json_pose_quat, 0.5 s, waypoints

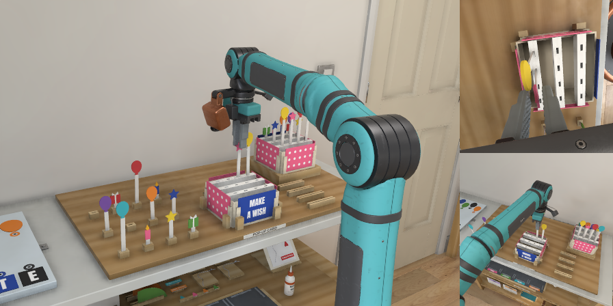R 551 -311 205, 0 0 -100, -95 30 0, 16. Base. Camera -136 785 654, 51 -78 -35, -83 -56 4
{"arm": {"position": [0.551, -0.311, 0.205], "rotation": [0.001, -0.590, 0.807, 0.001], "gripper": 0.016}, "base": [0.000, 0.000, 0.000]}

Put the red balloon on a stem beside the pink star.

{"arm": {"position": [0.566, -0.297, 0.233], "rotation": [0.000, -0.590, 0.808, 0.001], "gripper": 0.019}, "base": [0.000, -0.001, 0.000]}
